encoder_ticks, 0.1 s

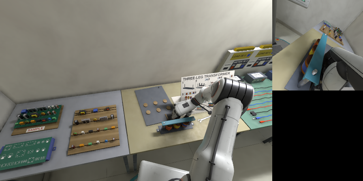R joints 16 57 83 6 84 -168, 564 -44 -2, -8 1 -100, -35 93 4, 8, tips 24 46 154, 25 88 157, 9 62 106, -14 57 94, -30 56 84. Torso joints 593. Base. Camera 20 173 859, 67 15 -73, 22 -98 0
2225,2699,2991,2117,3007,141,8,24,46,154,25,88,157,9,62,106,-14,57,94,-30,56,84,593,0,0,2048

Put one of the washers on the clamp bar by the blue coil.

2225,2702,2991,2119,3005,141,8,24,46,154,25,87,157,9,62,106,-14,57,94,-30,56,84,593,0,0,2048
